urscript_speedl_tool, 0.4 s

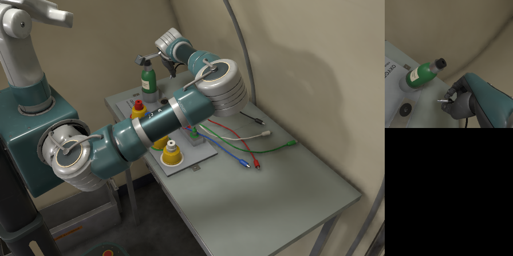R -69 656 1016, 21 96 20, -34 -12 93, 1, tips 16 36 125, 17 59 127, 6 45 63, -10 43 57, -20 38 54. Base. Camera 794, 0 67 74, 100 0 0

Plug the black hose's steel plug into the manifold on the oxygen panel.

speedl(in_tool([0.075, -0.057, -0.015, 0.08, -0.33, -0.47]), a=5)
rq_move(255)
set_thumb([0.000, 0.000, 0.000])
set_index([0.000, 0.000, 0.000])
set_middle([0.000, 0.000, 0.000])
set_ring([0.000, 0.000, 0.000])
set_little([0.000, 0.000, 0.000])
set_base([0.000, 0.000, 0.000])
